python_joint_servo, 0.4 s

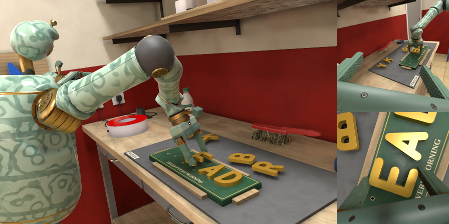R joints -32 123 24 125 -126 86 106, 418 -402 63, 12 -37 -92, -95 -31 0, 91. L joints 21 46 24 143 -90 73 -55, 359 187 309, 39 -92 -7, -86 -34 -37, 110. Torso joints 304. Base. Camera -197 -998 420, 63 74 -23, 73 -67 -12
right.servo_j([-0.567, 2.148, 0.412, 2.175, -2.194, 1.502, 1.845])
right.gripper.move(0.091)
left.servo_j([0.365, 0.805, 0.416, 2.490, -1.571, 1.283, -0.961])
left.gripper.move(0.110)
torso.move(0.304)
base.move(0.000, 0.000, 0.000)

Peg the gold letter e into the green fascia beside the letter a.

right.servo_j([-0.595, 2.153, 0.417, 2.172, -2.206, 1.488, 1.867])
right.gripper.move(0.081)
